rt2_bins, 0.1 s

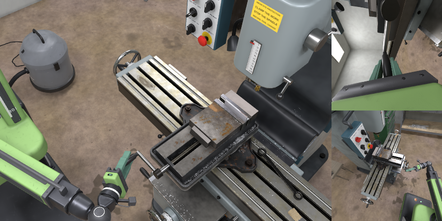R 449 405 948, -53 83 -18, 32 0 -95, 26. Camera 995 102 2047, -45 40 -80, 65 76 1

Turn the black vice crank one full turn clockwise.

0 129 128 135 129 142 124 208
